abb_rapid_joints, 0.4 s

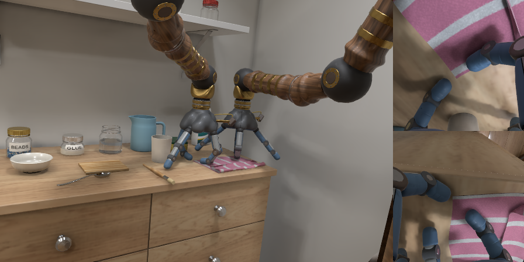R joints 5 23 2 70 -1 -92 -148, 705 -310 0, 0 0 -100, -78 63 0, 35, tips 0 -28 163, 146 0 157, 0 27 162, -146 0 158. L joints -5 53 -82 47 57 -71 76, 690 -123 0, 0 0 -100, -93 -37 0, 35, tips 0 27 162, 146 0 157, 0 -27 162, -146 0 158. Torso joints 548. Camera -154 444 295, 82 -54 -18, -54 -84 9
T_ROB_R: MoveAbsJ [5.0,22.7,2.0,69.8,-0.6,-92.4,-147.7], vmax, fine, tool0;
T_ROB_R: g_MoveTo 35.2;
T_ROB_R: Set_thumb [0.0,-27.6,162.5];
T_ROB_R: Set_index [146.2,0.0,157.4];
T_ROB_R: Set_middle [0.4,27.2,162.1];
T_ROB_R: Set_ring [-145.7,0.0,157.6];
T_ROB_L: MoveAbsJ [-4.6,53.1,-82.2,47.2,56.9,-70.6,76.4], vmax, fine, tool0;
T_ROB_L: g_MoveTo 35.1;
T_ROB_L: Set_thumb [0.0,27.2,161.6];
T_ROB_L: Set_index [145.7,0.0,157.3];
T_ROB_L: Set_middle [0.3,-27.5,162.1];
T_ROB_L: Set_ring [-145.5,0.0,157.6];
Set_torso [547.9];

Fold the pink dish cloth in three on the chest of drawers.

T_ROB_R: MoveAbsJ [4.9,22.4,1.9,69.9,-0.6,-92.2,-147.5], vmax, fine, tool0;
T_ROB_R: g_MoveTo 25.6;
T_ROB_R: Set_thumb [0.0,-22.5,163.4];
T_ROB_R: Set_index [145.5,0.0,157.5];
T_ROB_R: Set_middle [0.5,23.1,163.0];
T_ROB_L: MoveAbsJ [-4.6,52.9,-82.3,47.3,56.7,-70.4,76.5], vmax, fine, tool0;
T_ROB_L: g_MoveTo 26.6;
T_ROB_L: Set_thumb [0.0,23.1,163.5];
T_ROB_L: Set_index [145.8,0.0,157.3];
T_ROB_L: Set_middle [0.3,-23.5,163.1];
T_ROB_L: Set_ring [-145.9,0.0,157.3];
